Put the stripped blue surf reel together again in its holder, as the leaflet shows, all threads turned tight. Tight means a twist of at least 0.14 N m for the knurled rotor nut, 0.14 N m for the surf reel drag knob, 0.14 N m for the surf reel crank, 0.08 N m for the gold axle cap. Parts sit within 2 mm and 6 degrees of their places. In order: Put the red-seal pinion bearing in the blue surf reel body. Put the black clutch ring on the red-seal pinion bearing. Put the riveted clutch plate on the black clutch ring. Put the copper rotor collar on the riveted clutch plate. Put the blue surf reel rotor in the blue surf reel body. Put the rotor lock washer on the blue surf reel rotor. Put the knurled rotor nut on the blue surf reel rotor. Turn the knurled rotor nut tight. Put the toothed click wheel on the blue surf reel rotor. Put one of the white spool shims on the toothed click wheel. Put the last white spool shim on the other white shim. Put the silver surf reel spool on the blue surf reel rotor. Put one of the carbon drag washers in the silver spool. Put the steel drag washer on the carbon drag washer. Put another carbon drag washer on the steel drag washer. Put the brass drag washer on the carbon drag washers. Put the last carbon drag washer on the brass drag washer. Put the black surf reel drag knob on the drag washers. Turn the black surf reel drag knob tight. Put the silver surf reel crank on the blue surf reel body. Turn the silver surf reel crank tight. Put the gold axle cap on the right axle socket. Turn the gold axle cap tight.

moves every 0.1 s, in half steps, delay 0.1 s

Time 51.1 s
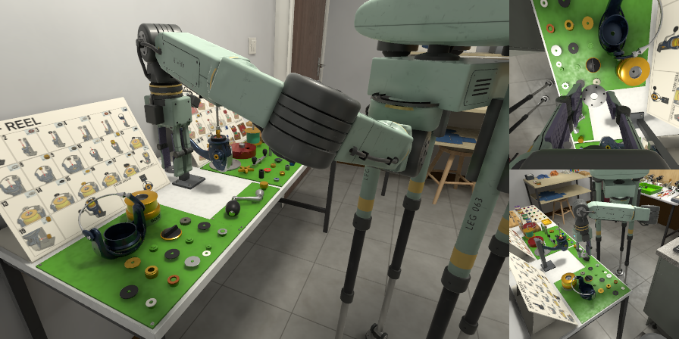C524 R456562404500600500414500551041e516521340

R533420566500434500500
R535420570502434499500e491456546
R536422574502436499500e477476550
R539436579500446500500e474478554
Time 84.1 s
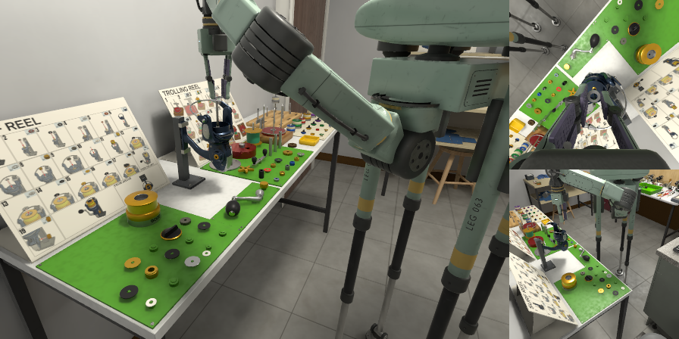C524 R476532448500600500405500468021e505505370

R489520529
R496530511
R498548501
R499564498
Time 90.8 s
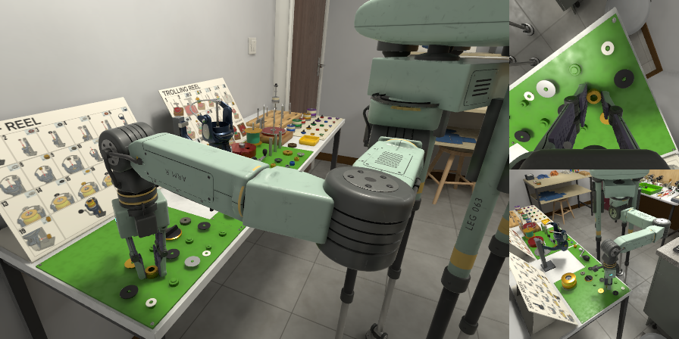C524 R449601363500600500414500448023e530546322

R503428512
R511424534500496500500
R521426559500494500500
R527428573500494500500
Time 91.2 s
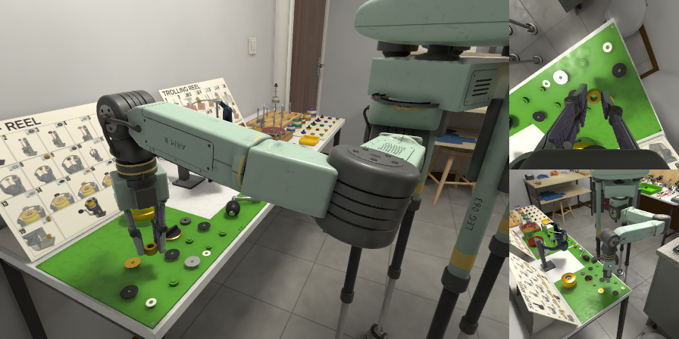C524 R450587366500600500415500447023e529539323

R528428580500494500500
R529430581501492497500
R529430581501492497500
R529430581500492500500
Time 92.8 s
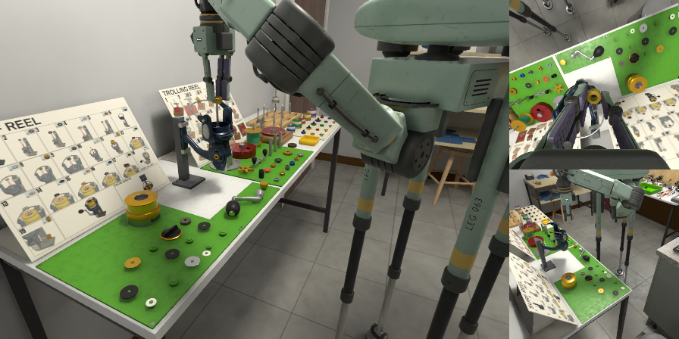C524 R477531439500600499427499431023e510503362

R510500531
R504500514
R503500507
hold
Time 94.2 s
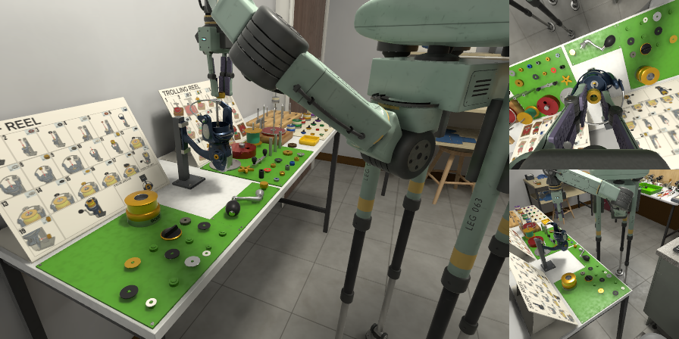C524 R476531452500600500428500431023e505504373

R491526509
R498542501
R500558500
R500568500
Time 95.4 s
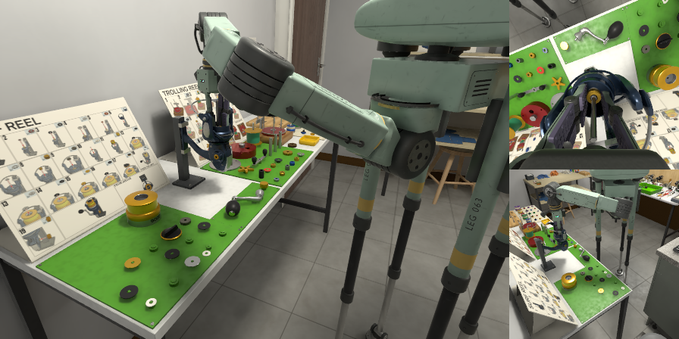C524 R473555454500600500428500431023e500514370

hold
R499500498500500500510
R499498498500500500503
hold
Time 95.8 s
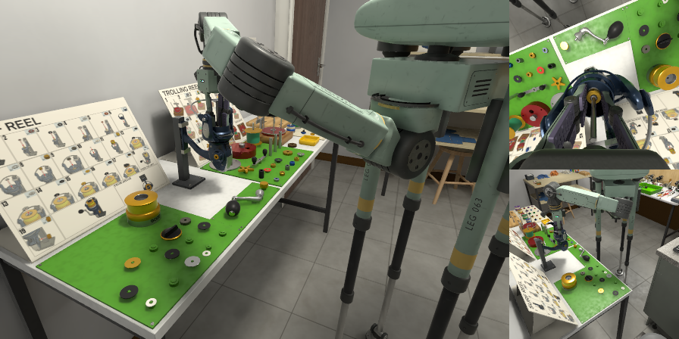C524 R473555454500600500428500431025e500514370

R500494500
R500488500
R501482502
R503480501500500500486
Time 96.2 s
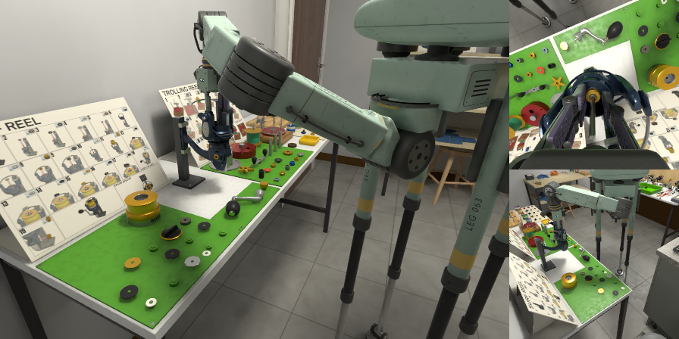C524 R473554454500600500428500431026e500514370

hold
R501498502
hold
R500502500
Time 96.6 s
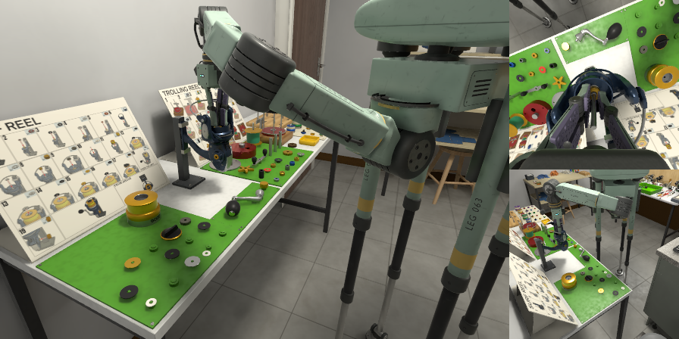C524 R474552454500600500428500431012e500513370

R500508500
R498516501500504500500
R498512501500520500500
R498508501500540500500
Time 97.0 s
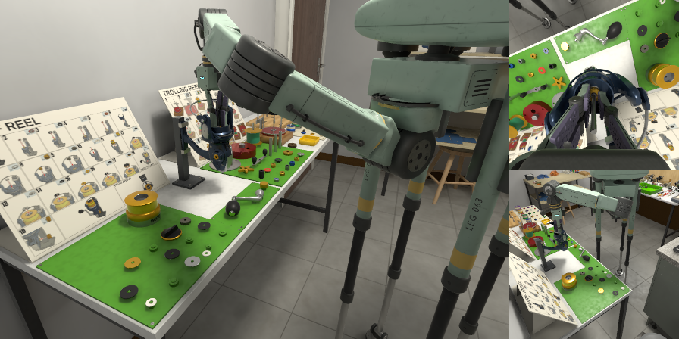C524 R473553454500600500426500433012e500513370

R498508501500570500500
R498508501500594500500
R498508501500604500500
R498508501500604500500e488524503
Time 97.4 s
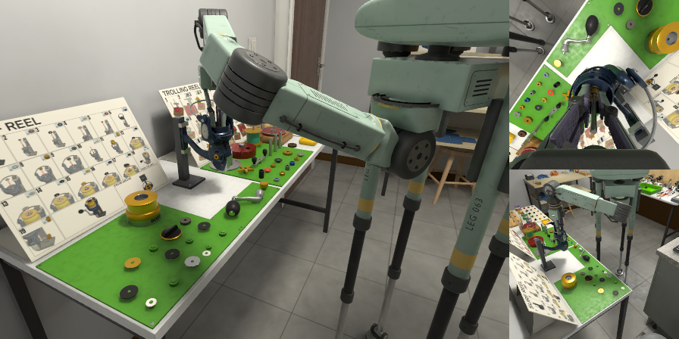C524 R473553454500600500402500482012e497518371

R498508501500608500500e494514501
R498508501500606500500e494514501
R498508501500606500500e499504498
R498508501500606500500e499502498
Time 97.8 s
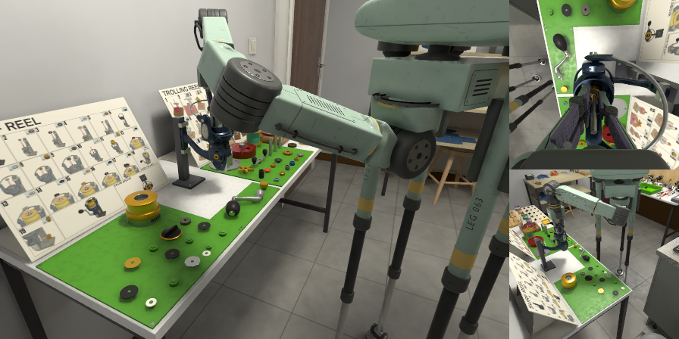C524 R473554454500600500417500556012e495522372

R498508501500606500500e503496497
R498508501500606500500e498506501
R498508501500606500500e500502500
R498508501500606500500e497506499
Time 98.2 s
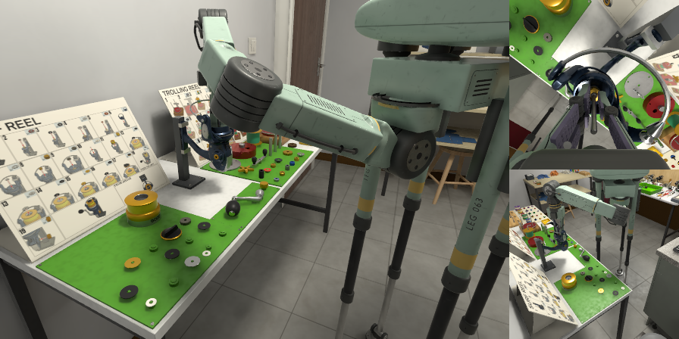C524 R474554454500600500482500598012e496521372

R498508501500604500500e499502498
R498508501500606500500e499504498
R498508501500604500500e494516501
R498508501500602500500e490524502
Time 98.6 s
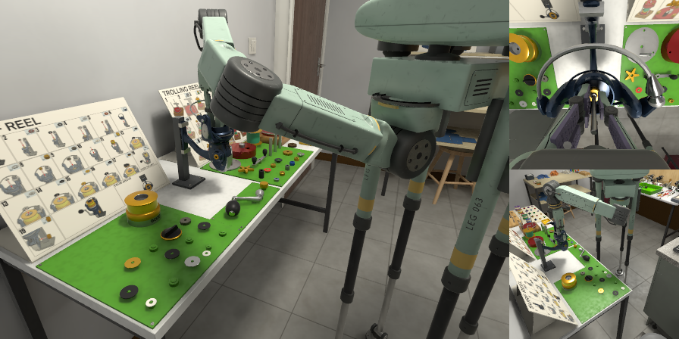C524 R474554454500600500556500583012e496521372

R500508500500582500500e499506498
R498508501500558500500e505494496
R498508501500530500500
R498508501500510500500
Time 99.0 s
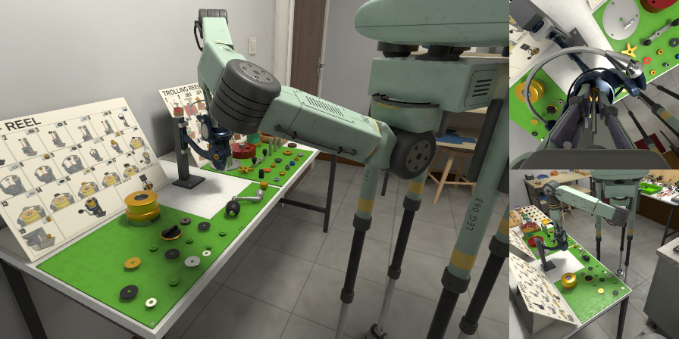C524 R474554454500600500590500544012e495522372

hold
hold
R500500500
R500494500500498500500
R500494500500480500500
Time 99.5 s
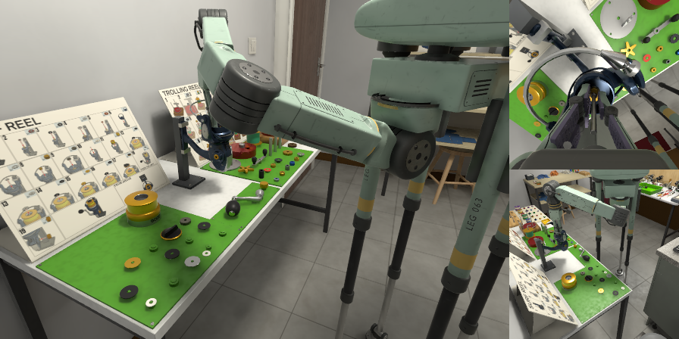C524 R474553454500600500591500542012e495522372

R502496499500456500500
R500498500500426500500
R498500501500402500500
R500500500500390500500
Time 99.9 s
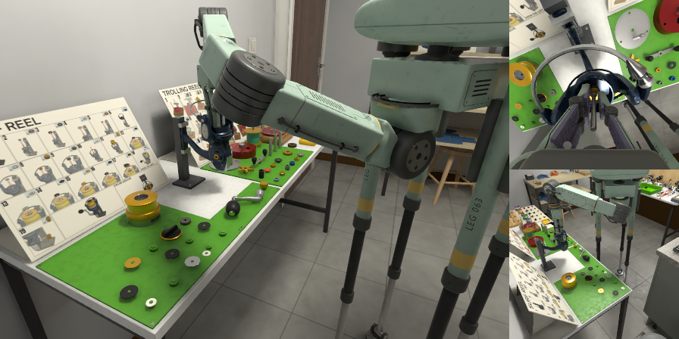C524 R474553454500600500566500575012e497519372

R500500500500388500500
R498500501500390500500e510482498
R498500501501390502500e504492498
R500500500500386500500e501500497
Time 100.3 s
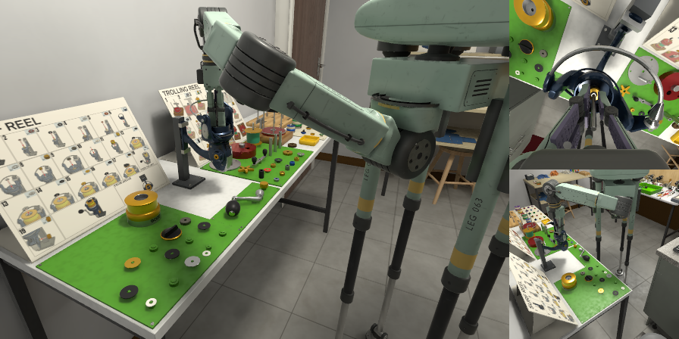C524 R473553455500600500490500599012e500512371

R500500500500388500500e497506499
R500500500500390500500e500502500
R500500500500390500500e501500497
R499500498500390500500e503496497
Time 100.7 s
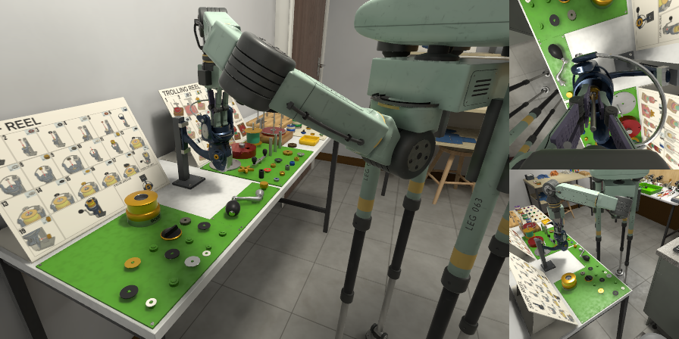C524 R473553455500600500419500559012e500512371

R499500498500388500500e499504498
R499500498500390500500e499504498
R500500500500388500500e497504499
R500500500500388500500e502496499
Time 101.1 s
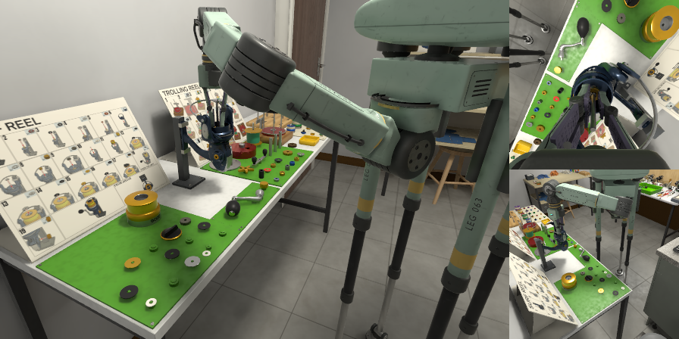C524 R473553454500600500402500480012e500513371

R502500499500388500500e502498499
R502500499500388500500e499504498
R500500500500390500500e500500500
R500500500500388500500e500500500
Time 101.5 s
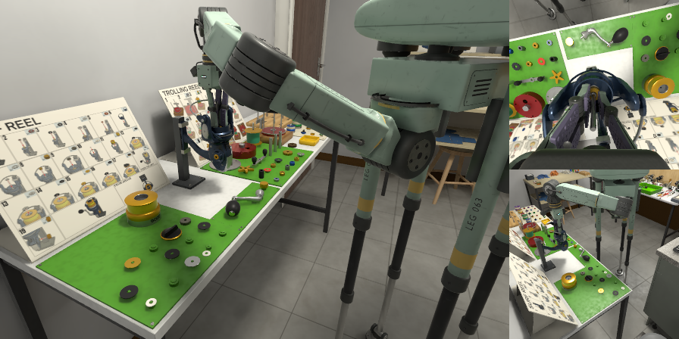C524 R474553454500600500449500414012e500512370

R502500499500388500500e502496499
R502500499500388500500e498504501
R500500500500388500500e503496501
R500500500500388500500e500500500
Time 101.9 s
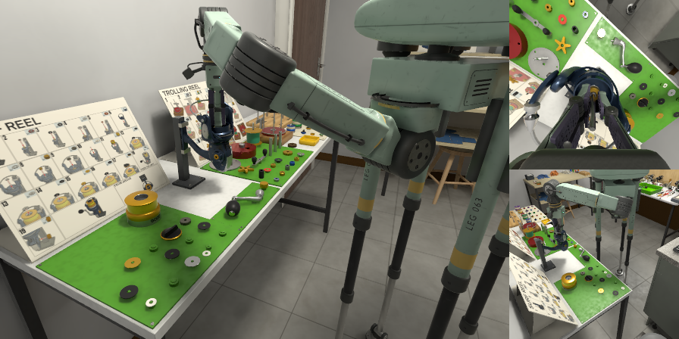C524 R474553454500600500529500404012e500512370

R500500500500390500500e500498500
R501502502500388500500e498502501
R501500502500392500500e505490502
R500500500500414500500
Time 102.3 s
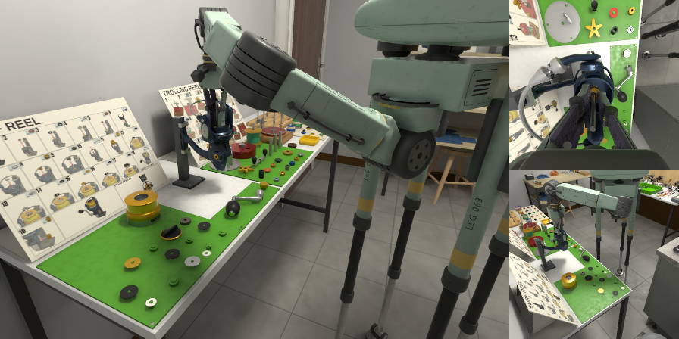C524 R474553454500600500590500457012e500512370

R500500500500440500500
R500506500500470500500
R497512499500494500500
R497512499500520500500
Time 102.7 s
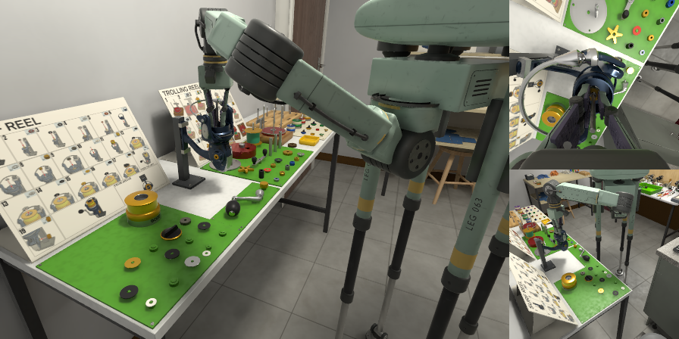C524 R474554454500600500600500493012e503508370

R497508499500544500500
R497508499500574500500
R497508499500600500500e475546503
R498508501500610500500e478542504
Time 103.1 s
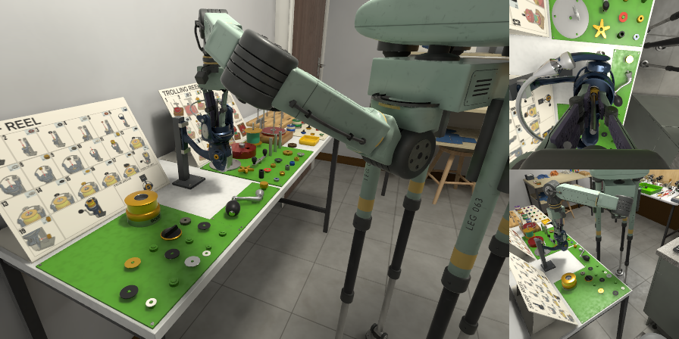C524 R474554454500600500589500454012e501512370

R498508501500616500500e484530503
R498508501500616500500e484532503
R498508501500616500500
R497508499500612500500e494514501
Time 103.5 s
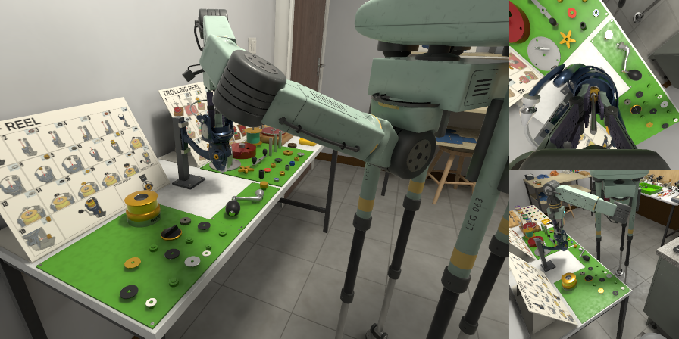C524 R474554454500600500525500403012e497519371

R498508501500612500500e496510500
R498508501500614500500e497508499
R498508501500614500500e497508499
R498508501500616500500e501500497
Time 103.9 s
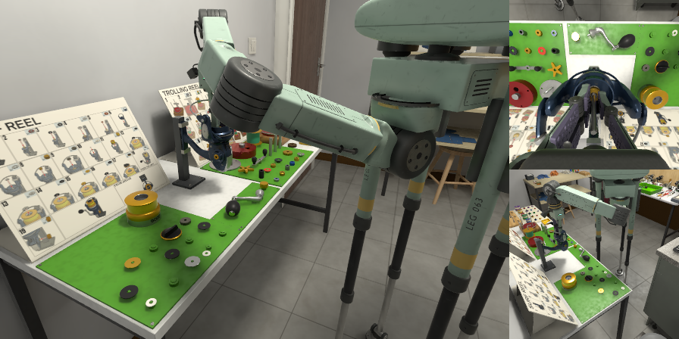C524 R473554454500600500446500416012e496521372

R498508501500614500500e499502498
R498508501500612500500e501500497
R498508501500616500500e499504498
R498508501500614500500e496512500
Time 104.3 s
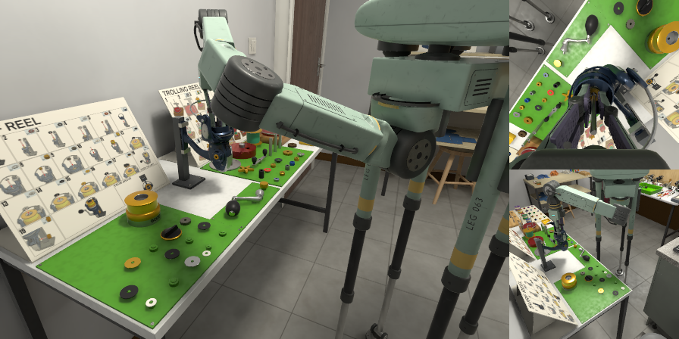C524 R473554454500600500401500483012e496521371

R498508501500614500500e499506498
R498508501500614500500e499504498
R498508501500614500500e501500497
R498508501500616500500e499504498
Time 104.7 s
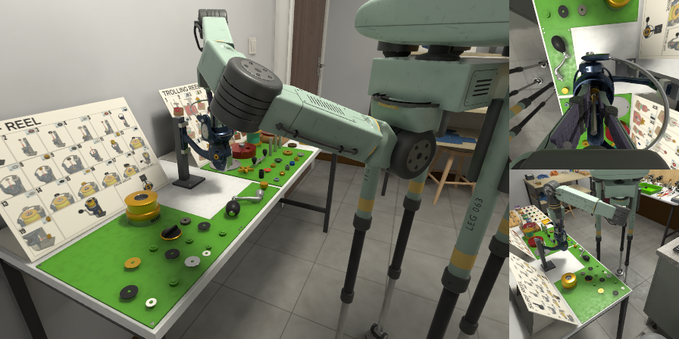C524 R473554454500600500421500561012e496521372

R497508499500616500500e501500497
R497508499500614500500e496510500
R498508501500614500500e499502498
R498508501500614500500e497508499
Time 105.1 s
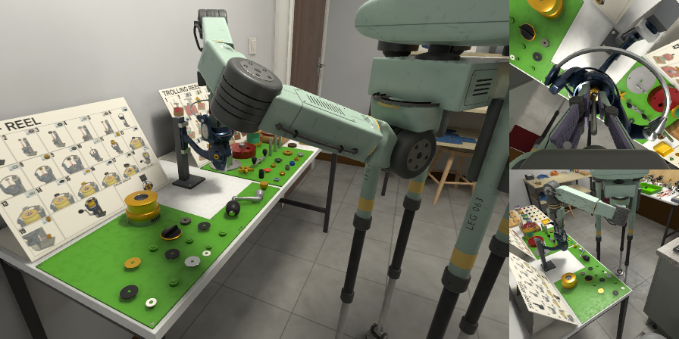C524 R474554454501600500492500600012e495522372

R498508501501614502500e501500497
R498508501500614500500e499506498
R498508501500610500500e493518503
R498508501500588500500e488528503
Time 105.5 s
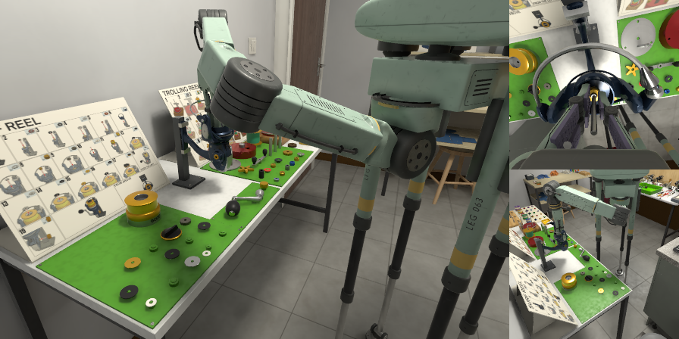C524 R474554454500600500569500573012e496521372

R500508500500560500500
R498508501500534500500
R498508501500514500500
hold
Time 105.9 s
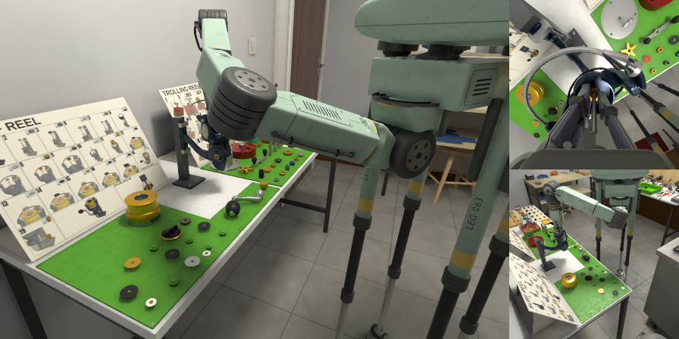C524 R474554454500600500591500542012e494525373

hold
R500502500500500500500
R500494500500496500500
R500494500500480500500
R502496499500458500500
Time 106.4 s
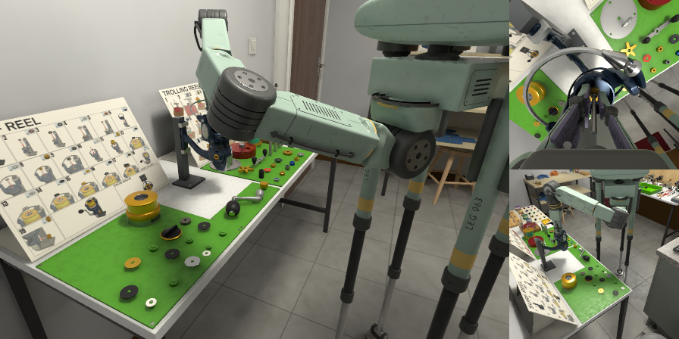C524 R474554454500600500590500543012e494525373

R500500500500428500500
R498500501500402500500
R500500500500390500500
R500500500500390500500
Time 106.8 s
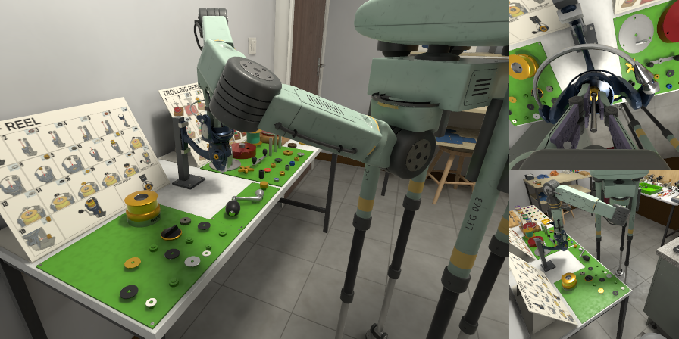C524 R474553454500600500558500581012e496520372

R498500501500390500500
R498500501500388500500e514474498
R500500500500388500500e510484498
R500498500501388502500e504496498
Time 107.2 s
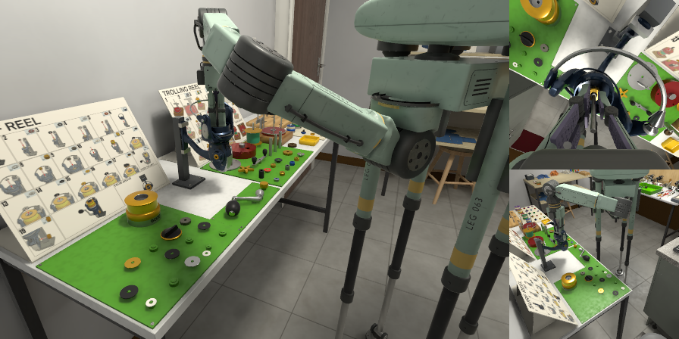C524 R473553454500600500480500598012e500513371

R499500498500388500500e503498497
R499500498500388500500e497506499
R499500498500388500500e502496499
R500500500500388500500e501500497
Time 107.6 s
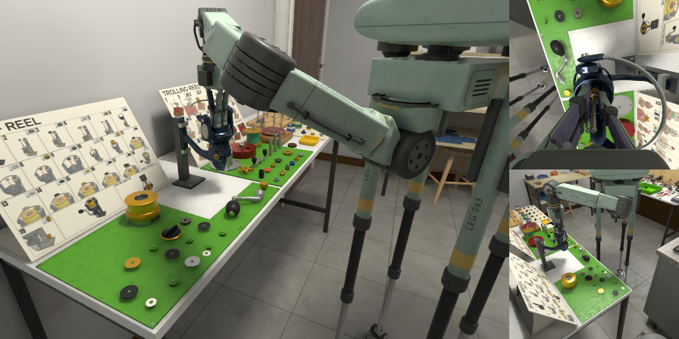C524 R473553454500600500414500550012e500513371

R500500500500390500500e500500500
R500500500500390500500e497506499
R500500500500386500500e504496498
R502500499500388500500e501500497
